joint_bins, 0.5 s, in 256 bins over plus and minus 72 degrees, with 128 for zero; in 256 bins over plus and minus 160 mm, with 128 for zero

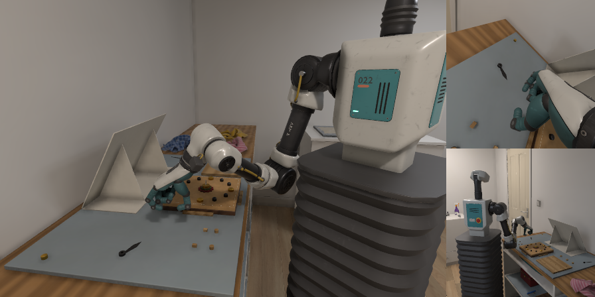R joints 3 12 121 -12 -95 39, 409 -341 85, 0 0 -100, 76 -65 0, 24, tips 16 20 106, 16 74 108, 7 43 74, -10 40 66, -21 39 60. Torso joints 391. Base. Camera 683 197 434, -63 -73 -28, -76 65 0

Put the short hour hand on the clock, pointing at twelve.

148 116 94 103 129 152 46 129 131 128 128 124 128 128 128 128 128 128 129 128 127 128 128 128 128 128
